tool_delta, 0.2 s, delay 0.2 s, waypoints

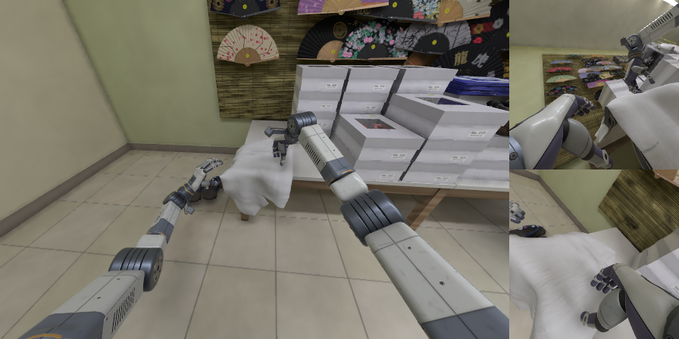R 106 377 634, -2 100 3, -25 -4 97, 50, tips 15 14 125, 21 79 126, 4 79 125, -12 80 122, -27 81 109. L -165 458 639, 76 20 62, -15 98 -13, 92, tips 15 7 124, 21 -100 126, 4 -100 126, -13 -101 122, -28 -101 104. Base. Head 5 34. Camera 775, 0 57 82, 100 0 0

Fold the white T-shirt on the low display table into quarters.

R498498502499500500499t500500500i500500500m500500500r500500500l500500500 L505498512498500500492t500496500i500504500m500504500r500504500l500501501 B500500500
